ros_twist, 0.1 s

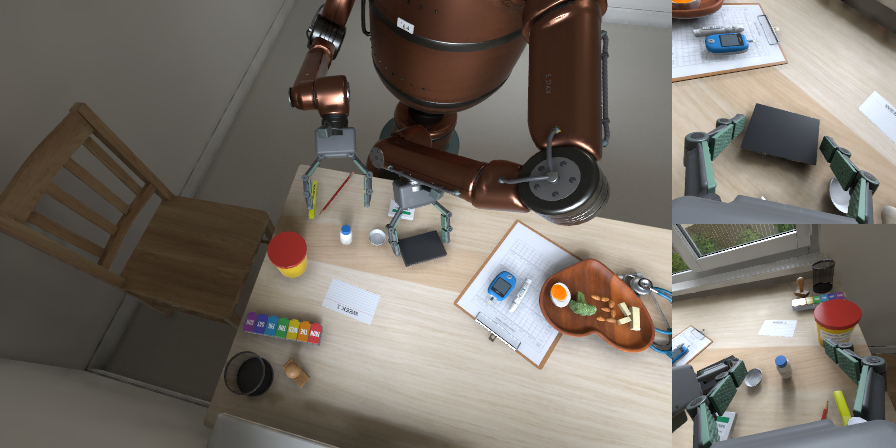R 478 232 122, 41 72 -56, 87 -49 0, 125. L 329 393 19, 16 59 -79, 96 -27 0, 122. Camera 684 623 850, -21 -42 -88, -86 51 -4

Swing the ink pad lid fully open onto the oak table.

right_twist: {linear: {x: -0.198, y: 0.109, z: -0.068}, angular: {x: 0.12, y: 0.00, z: 0.37}}
right_gripper: {position: 0.125}
left_twist: {linear: {x: 0.007, y: 0.015, z: -0.001}, angular: {x: -0.65, y: 0.18, z: 0.01}}
left_gripper: {position: 0.122}
